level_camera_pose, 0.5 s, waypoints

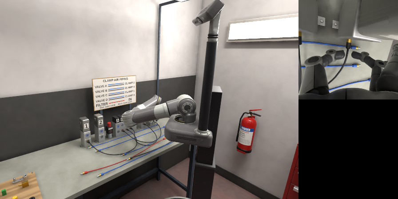R 74 667 1585, 2 91 42, 66 -33 68, 17, tips 0 -21 158, 30 124 157, 0 19 160, -30 122 159. Base. Camera 720, 1 27 96, 100 -2 0
R518667646502591542566467568017t500500500i500500500m500500500r500500500 B500500500

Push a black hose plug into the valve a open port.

R521659637498591541566471569016r500504497
